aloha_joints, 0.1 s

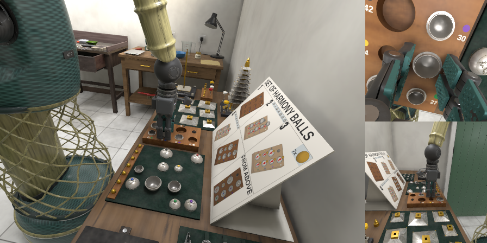R joints 137 2 11 121 -29 -19 37, 618 -145 45, 0 0 -100, -5 -100 0, 41. Torso joints 578. Camera 705 -696 429, -4 86 -52, 99 10 8
[2.386, 0.039, 0.192, 2.104, -0.510, -0.333, 0.651, 0.36, 0.578]

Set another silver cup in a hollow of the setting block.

[2.406, 0.050, 0.189, 2.112, -0.512, -0.343, 0.642, 0.36, 0.578]
